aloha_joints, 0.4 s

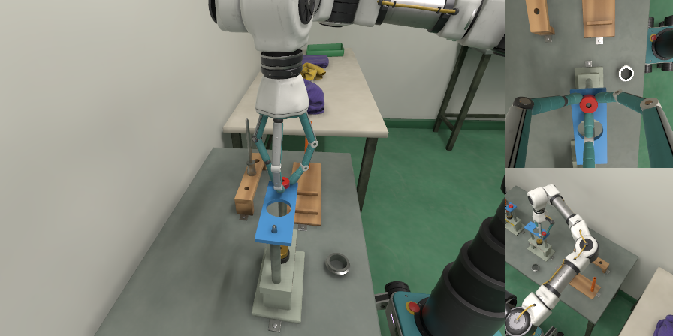R joints 103 13 -91 81 -80 92 103, 519 82 247, 0 0 -100, -81 58 0, 22, tips 0 -17 199, 15 9 199, -15 9 199. Torso joints 342. Base. Camera 489 481 560, 17 -80 -57, -98 -16 -7
[1.798, 0.228, -1.597, 1.406, -1.405, 1.613, 1.800, 0.13, 0.000, -0.017, 0.199, 0.015, 0.009, 0.199, -0.015, 0.009, 0.199, 0.342, 0.000, 0.000, 0.000]

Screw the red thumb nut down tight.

[1.830, 0.225, -1.643, 1.406, -1.368, 1.582, 2.842, 0.04, 0.000, -0.006, 0.195, 0.000, 0.002, 0.194, -0.002, -0.001, 0.194, 0.342, 0.000, 0.000, 0.000]
